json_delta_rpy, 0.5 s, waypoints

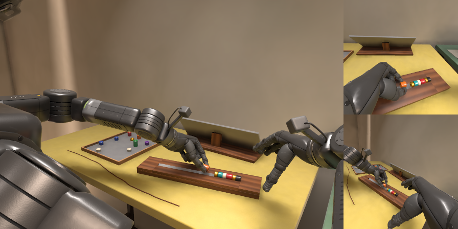R 546 -293 134, 1 58 -81, 81 47 34, 96, tips 15 -12 123, 21 106 124, 4 106 125, -13 107 122, -28 104 102. L 611 -100 47, 13 -60 -79, -97 -26 3, 5, tips 15 -34 125, 15 -63 125, 7 -44 71, -10 -41 63, -22 -39 58. Base. Camera -7 -450 407, 76 59 -27, 61 -79 0

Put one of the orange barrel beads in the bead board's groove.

{"right": {"position": {"x": 0.0, "y": 0.3, "z": 0.5}}, "left": {"position": {"x": 3.9, "y": -15.1, "z": -10.1}, "rotation": {"roll": -1.5, "pitch": -0.9, "yaw": -0.5}, "grip": 0.00, "thumb": {"thumb_x": 0.2, "thumb_y": -2.7, "thumb_z": -0.7}, "index": {"index_x": 0.2, "index_y": 2.4, "index_z": -0.6}, "middle": {"middle_x": -0.1, "middle_y": 0.1, "middle_z": -0.2}, "ring": {"ring_x": -0.1, "ring_y": -0.2, "ring_z": 0.0}, "little": {"little_x": 0.3, "little_y": 0.0, "little_z": -0.1}}, "base": {"forward": 0.1, "left": 0.1, "turn_left": 0.0}}
